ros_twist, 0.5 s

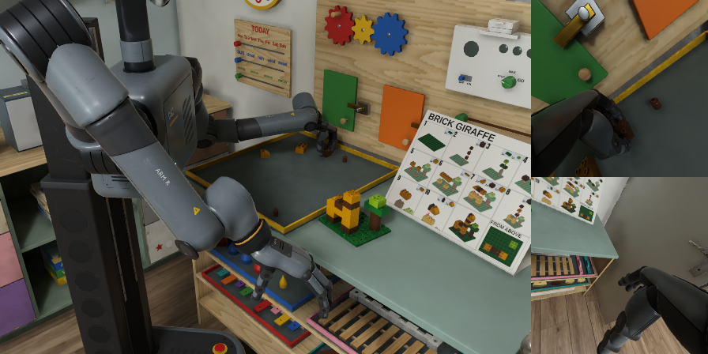R 395 -315 871, 0 0 -100, 100 0 0, 96, tips 17 -13 122, 29 106 123, 6 107 125, -18 107 121. L 455 630 725, 0 1 -100, -62 -78 -1, 28, tips 17 -25 123, 26 -69 125, 6 -69 125, -13 -40 67. Base. Camera 438 -987 1464, -11 88 -47, 99 12 -1

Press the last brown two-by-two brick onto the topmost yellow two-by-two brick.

right_twist: {linear: {x: 0.000, y: 0.000, z: 0.000}, angular: {x: 0.00, y: 0.00, z: 0.00}}
right_gripper: {position: 0.096}
right_thumb: {thumb_x: 0.000, thumb_y: 0.000, thumb_z: 0.000}
right_index: {index_x: 0.000, index_y: 0.000, index_z: 0.000}
right_middle: {middle_x: 0.000, middle_y: 0.000, middle_z: 0.000}
right_ring: {ring_x: 0.000, ring_y: 0.000, ring_z: 0.000}
left_twist: {linear: {x: 0.000, y: 0.000, z: 0.000}, angular: {x: 0.00, y: 0.00, z: 0.00}}
left_gripper: {position: 0.010}
left_thumb: {thumb_x: 0.007, thumb_y: -0.053, thumb_z: -0.029}
left_index: {index_x: -0.003, index_y: 0.031, index_z: -0.012}
left_middle: {middle_x: 0.000, middle_y: 0.030, middle_z: -0.014}
left_ring: {ring_x: 0.000, ring_y: 0.000, ring_z: -0.009}
cmd_vel: {linear: {x: 0.000, y: 0.000}, angular: {z: 0.000}}
